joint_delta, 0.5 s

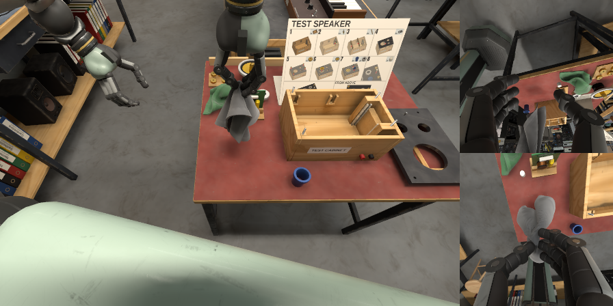R joints 145 -7 -124 90 -47 54 -89, 479 80 1112, 0 0 -100, 17 -98 0, 3, tips 0 -11 143, 23 12 147, 0 9 148, -23 12 146. L joints 124 68 -126 88 -73 38 -75, 522 403 985, 4 -47 -88, 99 -10 11, 58, tips 0 39 145, 23 -37 146, 0 -37 146, -23 -37 147. Torso joints 692. Base. Camera 122 19 1404, 52 12 -85, 23 -97 0

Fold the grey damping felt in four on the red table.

R518498498485494528488497t500502499i500500500m500494497r500500500 L423593550548626577603501t500500500i500500500m500500500r500500500 B500500500
